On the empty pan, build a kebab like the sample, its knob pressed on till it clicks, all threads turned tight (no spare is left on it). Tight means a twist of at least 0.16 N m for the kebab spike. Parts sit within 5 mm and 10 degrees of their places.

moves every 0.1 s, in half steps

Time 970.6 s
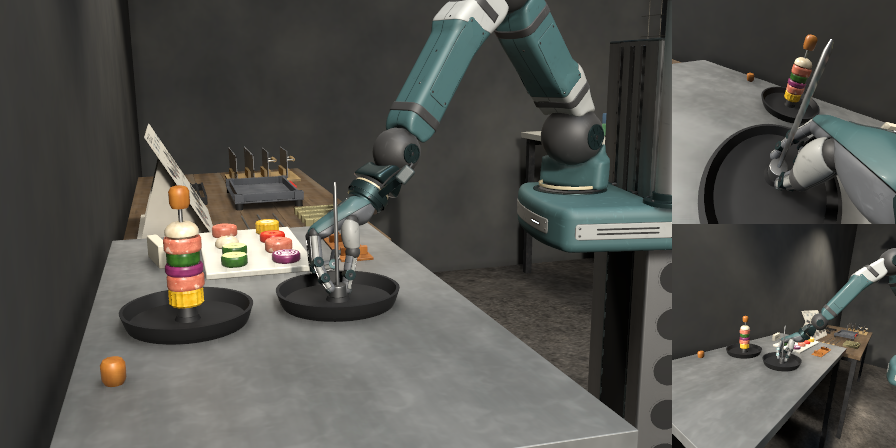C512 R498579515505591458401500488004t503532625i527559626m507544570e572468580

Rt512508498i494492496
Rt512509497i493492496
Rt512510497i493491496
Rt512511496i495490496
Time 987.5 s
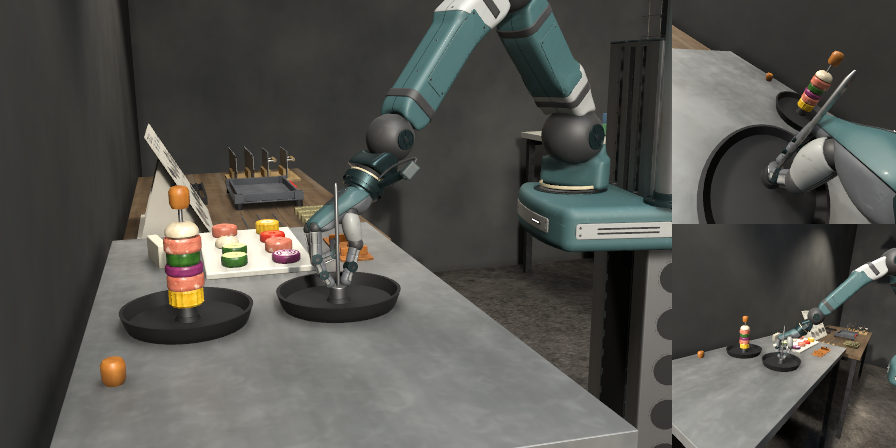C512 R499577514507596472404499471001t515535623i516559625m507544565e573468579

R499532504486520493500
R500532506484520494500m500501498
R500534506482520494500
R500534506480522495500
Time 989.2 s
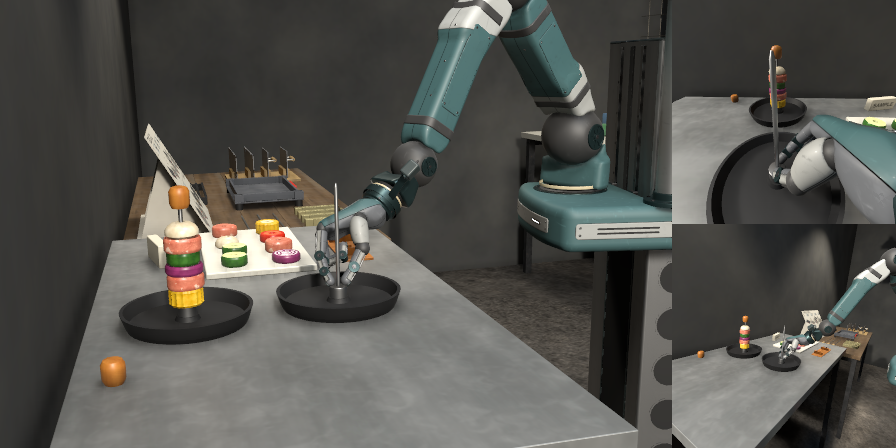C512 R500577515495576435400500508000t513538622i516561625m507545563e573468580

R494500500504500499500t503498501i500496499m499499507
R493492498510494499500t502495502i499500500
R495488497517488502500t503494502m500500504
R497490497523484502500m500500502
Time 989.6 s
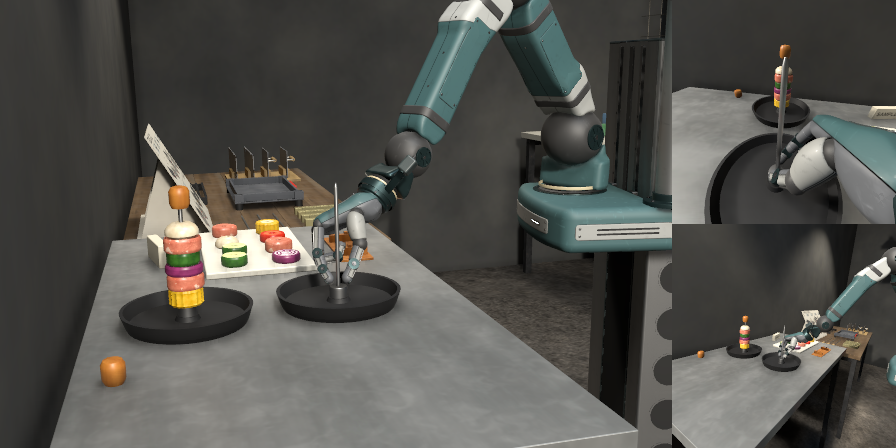C512 R499575515499582443400499501004t515533624i515561625m506543570e574467581

R497494497526480503500t501498500m500500502
R497496495526478503500m500500502
R498498494526476503500t500501500m500500502
R501498496524476504500m500500502
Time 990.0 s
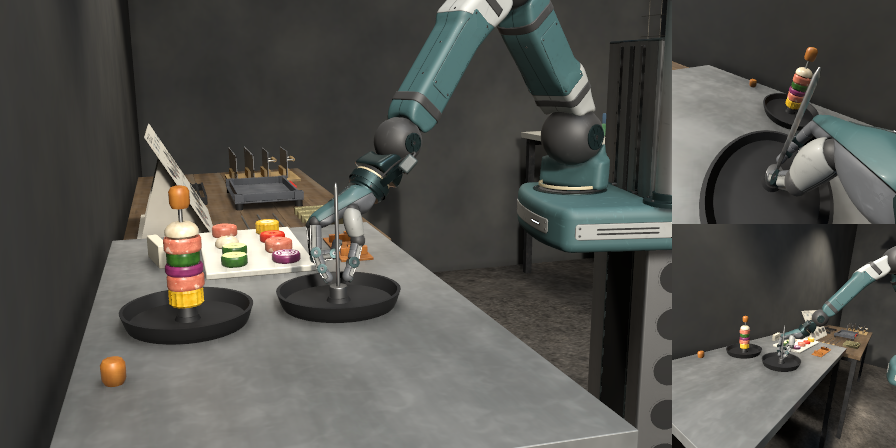C512 R499575514505592461401498483005t515532624i515561625m506543572e574467581

R501498496522476504500m500500502
R498500494521478503500
R499500496517482502500m500501501
R499502496511488501500
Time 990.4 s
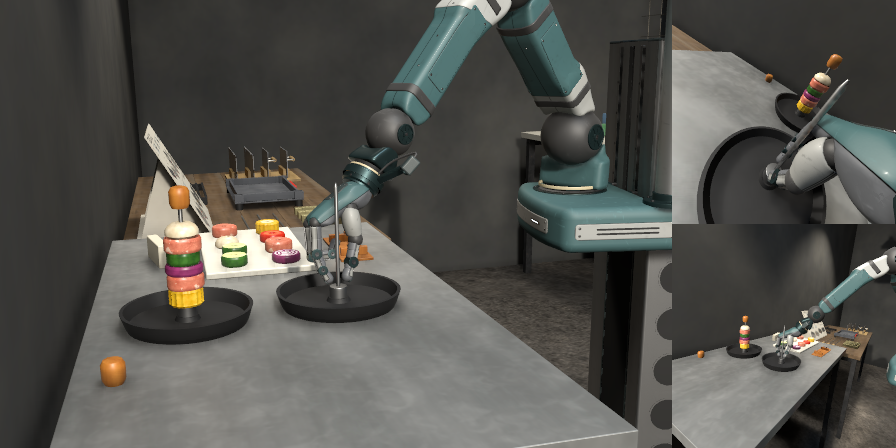C512 R499575514508597475405500468004t515533624i515561625m506543574e574467580

R499508498506494500500
R500514500
R500518500
R501518502
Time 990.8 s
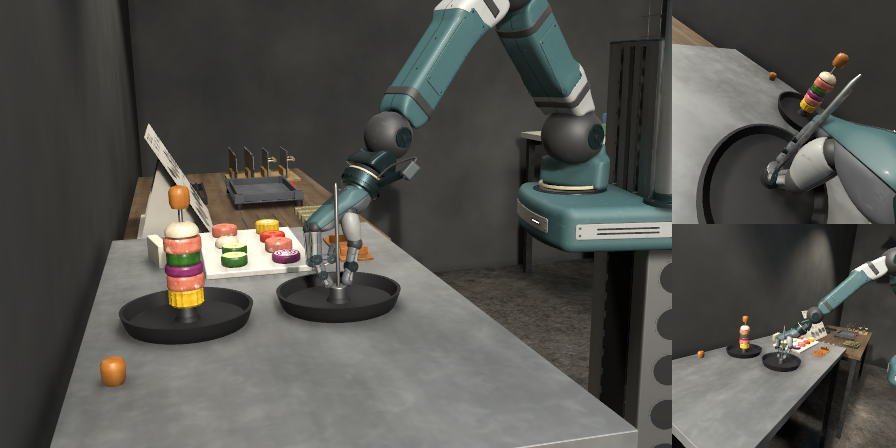C512 R499577514508597477406500467004t516533624i515561625m506544574e573468579

R501524502500500500500
R500530500i500499500
R500532500t499507498i501492498m500500499
Rt501515495i503484494m500500497
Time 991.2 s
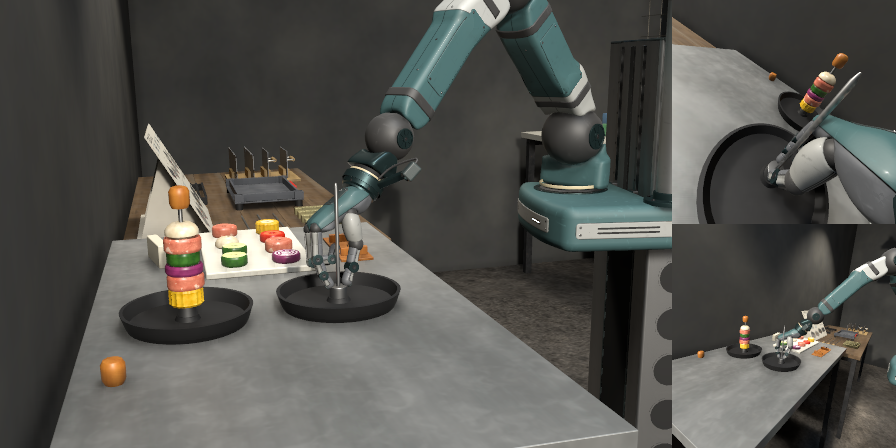C512 R499577514508597477406499467002t516534624i516559625m506544573e572468579

Rt501521492i504479491
Rm500500497
Rt501520493i503481492m500500497
Rm500500497
Rm500500497
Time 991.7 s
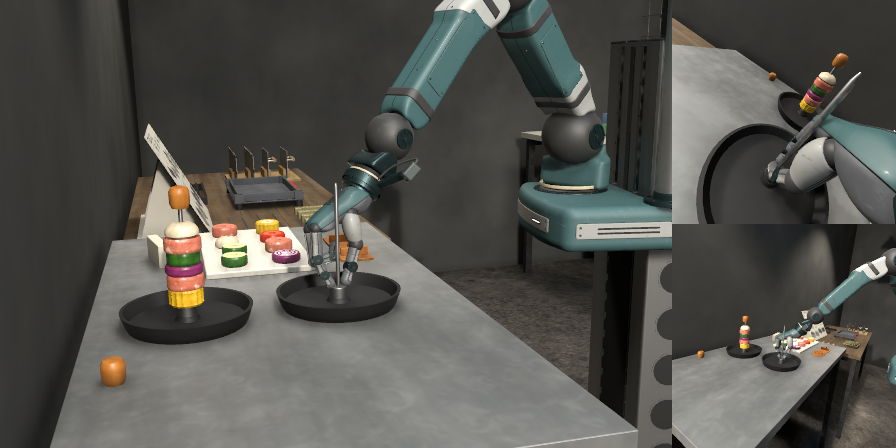C512 R499577514508597477406499466001t516535623i516558625m507544568e573469579

hold
Rm500500497
R501530502498504499500
R501532502493510496500
R499532504488516495500m500500497
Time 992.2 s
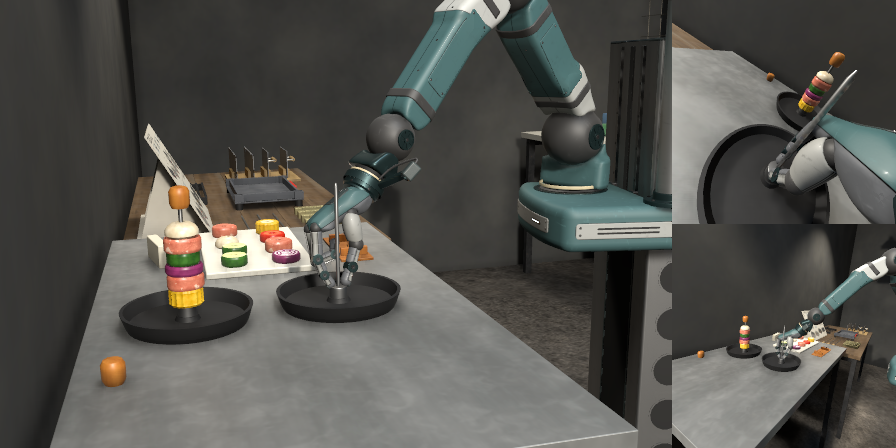C512 R499577514507596474405499470001t516535623i516559625m507544566e573468579

R499532504486518493500
R499532504484520494500
R500534506482522494500
R500534506480522495500
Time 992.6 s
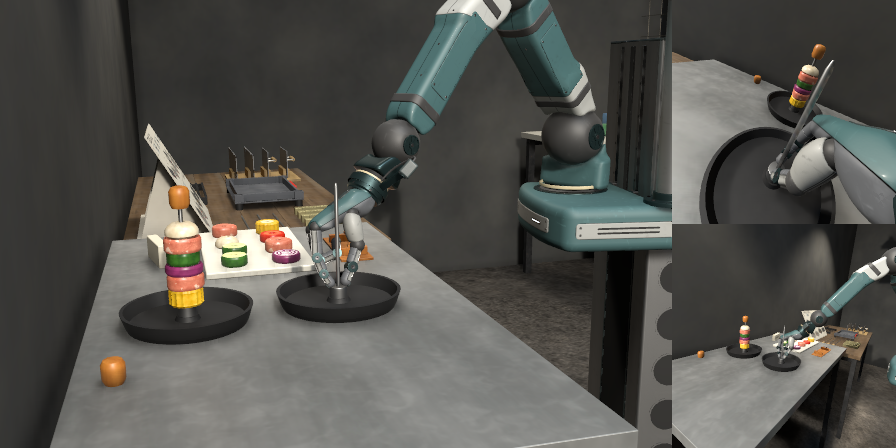C512 R499577514506592460401499484001t513536623i516560625m507544563e573468580

R500534506480522495500
R498534507479520497500
R498534507479520497500
R497536505479518497500
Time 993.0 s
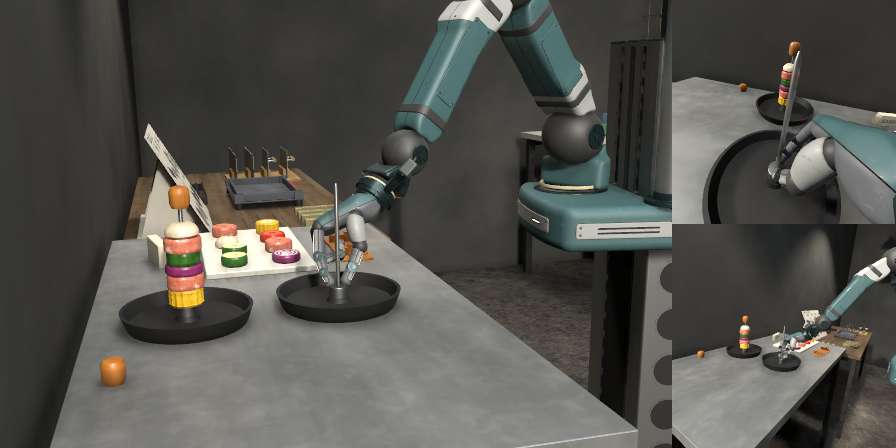C512 R499577515500584445400499498000t513537622i516560625m507544563e573468580

R497536503479516499500
R497534503483512498500
R496534501489510499500
R494534500493506498500
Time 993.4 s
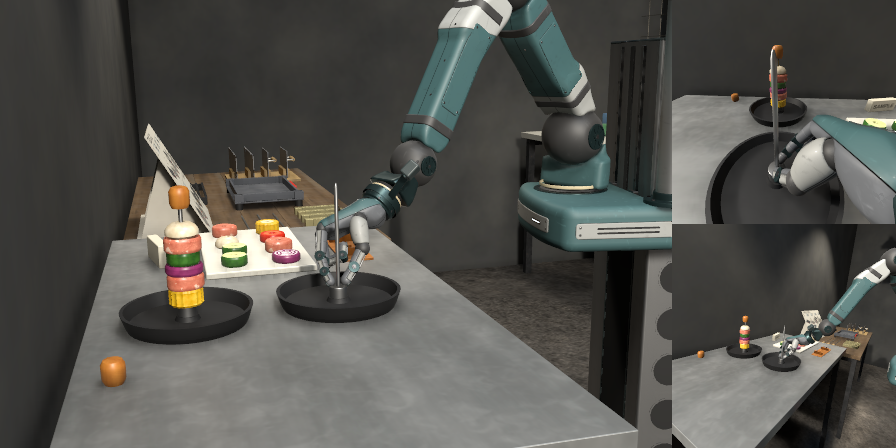C512 R500577515495576435400499507000t512539622i516561626m507544563e572468580

hold
hold
R493520498m500501500
R493510498t504509497i502484494m500500502
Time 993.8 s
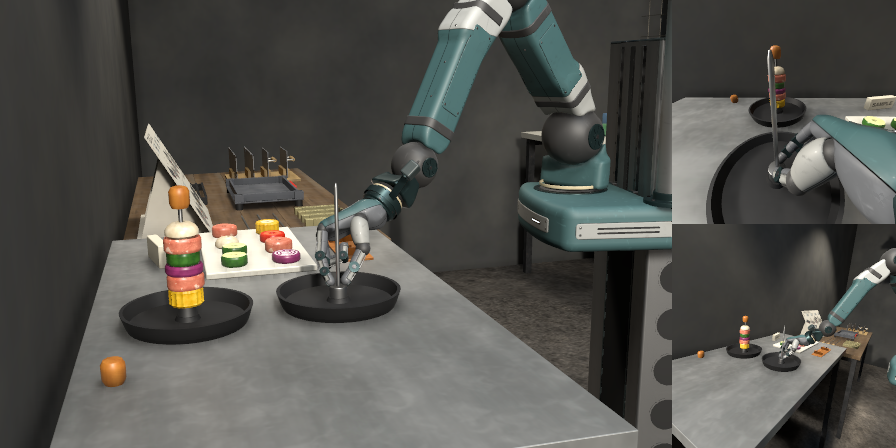C512 R500577515495575435400500508000t512539622i516561626m507544563e573468580

R494498500t503494501i500499498m500499507
R494488500t503485503i499509500m500499506
R494488500t503483503i499511500m499500508
R499494502
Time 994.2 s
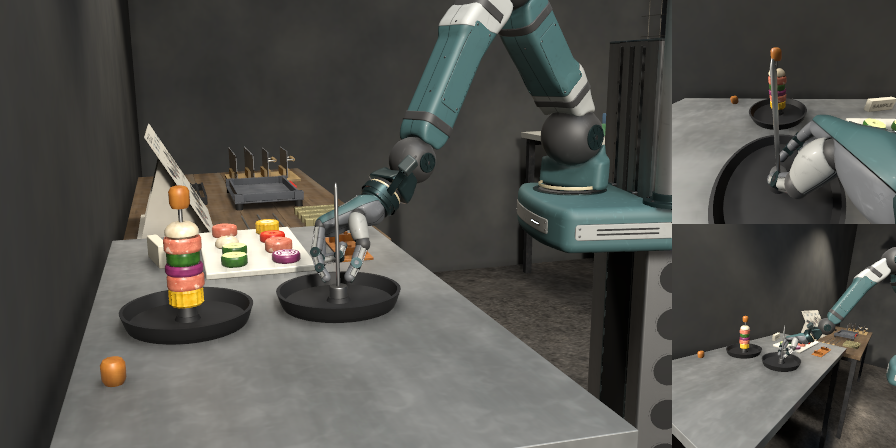C512 R499575515495576435400500508013t515527624i515567625m507543570e574467581

Rt500495500i500504500m500500505
Rm500500502
R501498502
R501480502
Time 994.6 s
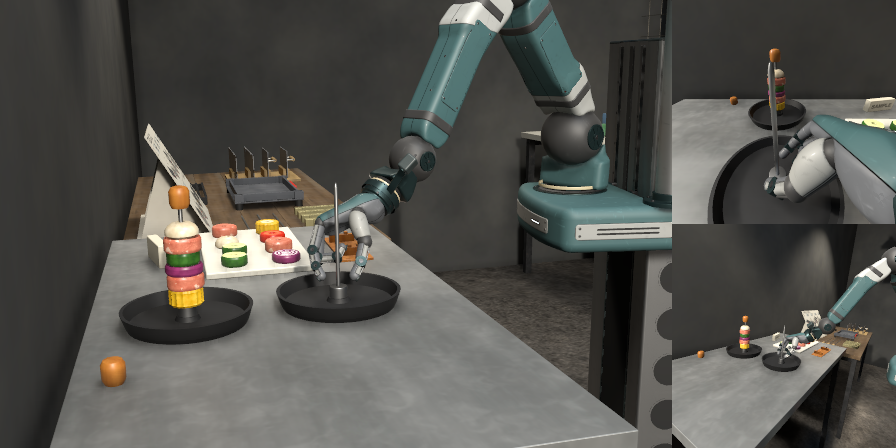C512 R499574515495575435400500509020t515523624i515572625m506543574e574467581

R500456500
R500428500
R500408500
R500398500
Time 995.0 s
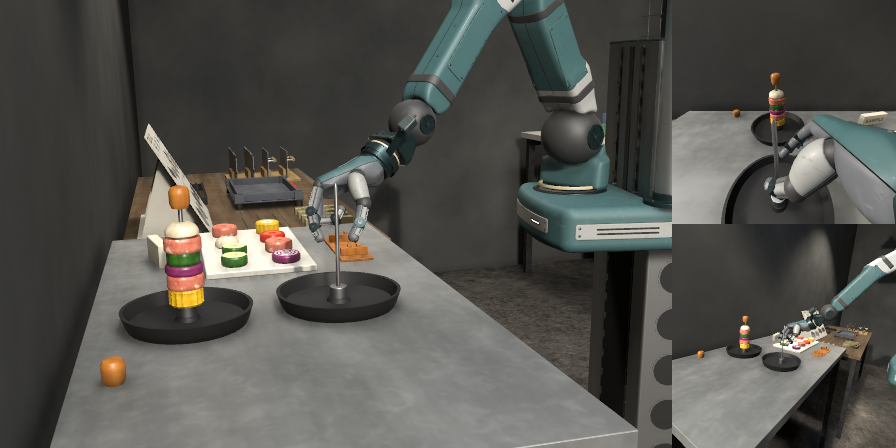C512 R499557515494575434400500509020t515523624i515572625m506543574e582461587

R501398502
R498402509500502500500
R494412522500504500500t500494500i500506500
R485454554498510501500t500487500i500512500
